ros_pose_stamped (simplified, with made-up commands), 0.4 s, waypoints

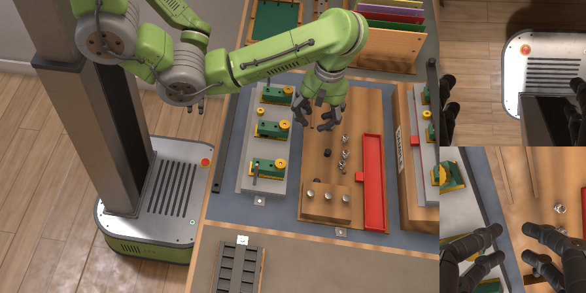R 465 -117 910, -1 0 -100, 98 -22 -1, 21, tips 18 -19 146, 18 18 146, -18 18 146, -18 -18 146. L 127 179 603, 0 0 -100, 0 -100 0, 126, tips 18 74 147, 18 -74 147, -18 -74 147, -18 74 147. Base. Camera 357 -750 1692, -10 55 -83, 99 17 -1
right_pose: {position: {x: 0.4651, y: -0.1172, z: 0.9103}, orientation: {x: -0.780, y: -0.626, z: 0.002, w: 0.004}}
right_gripper: {position: 0.0210}
right_thumb: {thumb_x: 0.0182, thumb_y: -0.0186, thumb_z: 0.1462}
right_index: {index_x: 0.0184, index_y: 0.0184, index_z: 0.1460}
right_middle: {middle_x: -0.0184, middle_y: 0.0180, middle_z: 0.1458}
right_ring: {ring_x: -0.0184, ring_y: -0.0177, ring_z: 0.1456}
left_pose: {position: {x: 0.1266, y: 0.1794, z: 0.6025}, orientation: {x: 1.000, y: 0.000, z: -0.001, w: 0.000}}
left_gripper: {position: 0.1261}
left_thumb: {thumb_x: 0.0184, thumb_y: 0.0740, thumb_z: 0.1466}
left_index: {index_x: 0.0184, index_y: -0.0741, index_z: 0.1465}
left_middle: {middle_x: -0.0184, middle_y: -0.0741, middle_z: 0.1465}
left_ring: {ring_x: -0.0184, ring_y: 0.0741, ring_z: 0.1465}
base: {forward: 0.0000, left: 0.0000, turn_left: 0.000}

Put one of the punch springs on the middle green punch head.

right_pose: {position: {x: 0.5389, y: -0.2012, z: 0.8740}, orientation: {x: -0.766, y: -0.643, z: 0.000, w: 0.001}}
right_gripper: {position: 0.0231}
right_thumb: {thumb_x: 0.0182, thumb_y: -0.0196, thumb_z: 0.1465}
right_index: {index_x: 0.0184, index_y: 0.0197, index_z: 0.1465}
right_middle: {middle_x: -0.0184, middle_y: 0.0195, middle_z: 0.1464}
right_ring: {ring_x: -0.0184, ring_y: -0.0195, ring_z: 0.1461}
left_pose: {position: {x: 0.1267, y: 0.1794, z: 0.6024}, orientation: {x: 1.000, y: 0.000, z: 0.000, w: 0.000}}
base: {forward: 0.0000, left: 0.0001, turn_left: 0.000}
